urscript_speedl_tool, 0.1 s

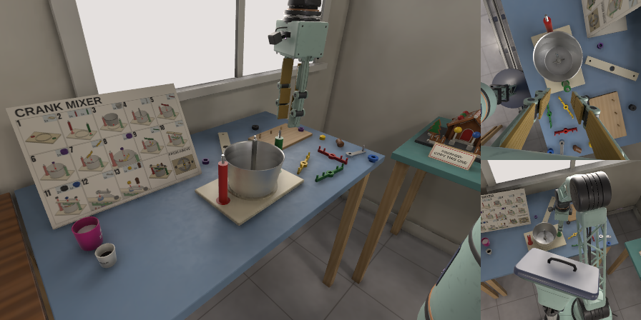R 147 270 724, -1 100 -1, -34 1 94, 57. Base. Camera 488, 2 51 86, 100 -3 0

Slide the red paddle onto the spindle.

speedl(in_tool([-0.228, 0.097, 0.046, 0.01, 0.04, 1.02]), a=5)
rq_move(172)
set_base([0.000, 0.000, 0.00])
